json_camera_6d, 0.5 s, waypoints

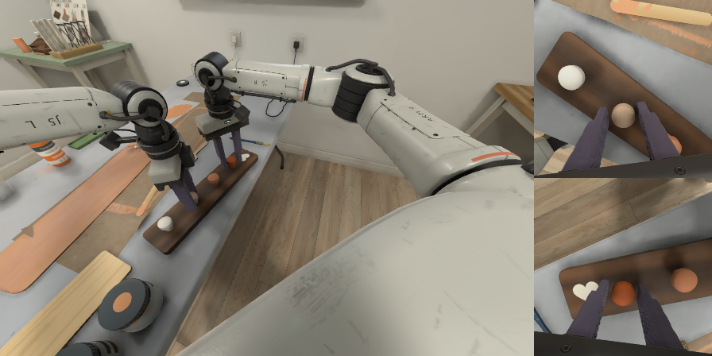R -114 -56 574, 0 66 75, -78 47 -41, 42. L -202 54 478, 0 66 75, -25 -72 64, 42. Base. Camera 437, 0 -66 -75
{"right": {"position": [-0.114, -0.056, 0.574], "rotation": [0.620, 0.588, -0.520, -0.785, 0.465, -0.410], "gripper": 0.042}, "left": {"position": [-0.202, 0.054, 0.478], "rotation": [-0.968, 0.189, -0.165, -0.251, -0.724, 0.643], "gripper": 0.042}, "base": [0.000, 0.000, 0.000]}

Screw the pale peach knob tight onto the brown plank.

{"right": {"position": [-0.114, -0.055, 0.574], "rotation": [0.592, 0.604, -0.534, -0.806, 0.445, -0.391], "gripper": 0.000}, "left": {"position": [-0.202, 0.054, 0.478], "rotation": [-0.968, 0.189, -0.165, -0.251, -0.724, 0.643], "gripper": 0.042}, "base": [0.000, 0.000, 0.000]}
